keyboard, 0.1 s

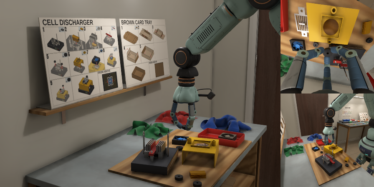R 163 364 1217, -1 100 0, -67 -1 -75, 20, tips 0 -17 146, 16 9 146, -16 8 146. Base. Camera 495, 0 20 98, 100 1 0

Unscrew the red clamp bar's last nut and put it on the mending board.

> d23 w5 e6 x15
